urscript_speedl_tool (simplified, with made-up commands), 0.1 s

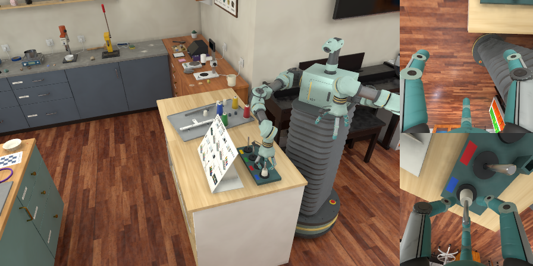R 319 1132 1262, 0 100 -1, 96 0 27, 45, tips 0 -30 146, 27 15 147, -26 15 147. L 631 855 1222, 0 100 0, -72 0 70, 142, tips 0 82 147, 71 -41 147, -71 -41 147. Base. Camera 1232, -3 57 82, 100 5 0

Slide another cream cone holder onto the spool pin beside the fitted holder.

right: speedl(in_tool([0.060, -0.010, -0.149, 0.00, 0.00, 0.00]), a=5)
right: rq_move(175)
right: set_thumb([0.000, 0.000, 0.000])
right: set_index([0.000, 0.000, 0.000])
right: set_middle([0.000, 0.000, 0.000])
left: speedl(in_tool([0.000, 0.000, 0.000, 0.00, 0.00, 0.00]), a=5)
left: rq_move(0)
left: set_thumb([0.000, 0.000, 0.000])
left: set_index([0.000, 0.000, 0.000])
left: set_middle([0.000, 0.000, 0.000])
set_base([0.000, 0.000, 0.00])
